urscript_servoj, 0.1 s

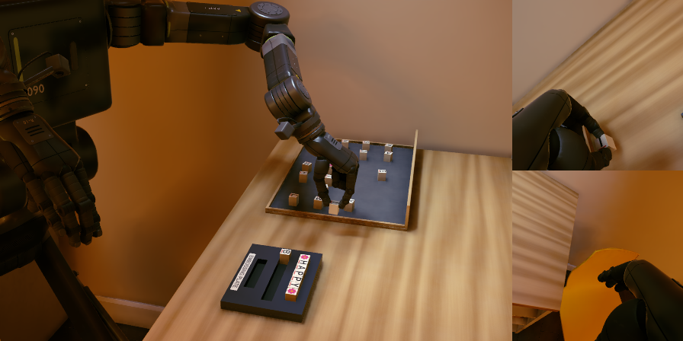R joints 81 68 -66 131 -116 86 -119, 413 -250 245, 0 0 -100, 100 0 0, 96, tips 15 -12 123, 21 106 124, 4 106 125, -13 107 122, -28 104 102. L joints 83 57 -100 105 43 -66 83, 518 295 76, 0 0 -100, -94 -34 0, 4, tips 15 -33 124, 16 -60 125, 6 -44 66, -10 -40 58, -21 -40 53. Torso joints 308. Base. Camera 1027 -663 619, -54 74 -41, 81 59 0
servoj([1.4081, 1.1807, -1.1481, 2.2910, -2.0325, 1.4943, -2.0799]) # right
rq_move(0) # right
set_thumb([0.015, -0.012, 0.123]) # right
set_index([0.021, 0.106, 0.124]) # right
set_middle([0.004, 0.106, 0.125]) # right
set_ring([-0.013, 0.107, 0.122]) # right
set_little([-0.028, 0.104, 0.102]) # right
servoj([1.4473, 0.9870, -1.7418, 1.8331, 0.7438, -1.1468, 1.4505]) # left
rq_move(243) # left
set_thumb([0.015, -0.033, 0.124]) # left
set_index([0.016, -0.060, 0.125]) # left
set_middle([0.006, -0.044, 0.066]) # left
set_ring([-0.010, -0.040, 0.058]) # left
set_little([-0.021, -0.040, 0.053]) # left
set_torso([0.308])
set_base([0.000, 0.000, 0.0000])

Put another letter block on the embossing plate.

servoj([1.4087, 1.1813, -1.1473, 2.2910, -2.0311, 1.4940, -2.0802]) # right
servoj([1.4448, 0.8414, -1.7389, 1.8558, 0.7228, -1.2724, 1.5805]) # left
rq_move(255) # left
set_thumb([0.017, -0.046, 0.120]) # left
set_index([0.018, -0.046, 0.120]) # left
set_middle([0.006, -0.044, 0.064]) # left
set_ring([-0.010, -0.041, 0.057]) # left
set_little([-0.021, -0.040, 0.052]) # left
set_base([0.000, 0.000, -0.0003])
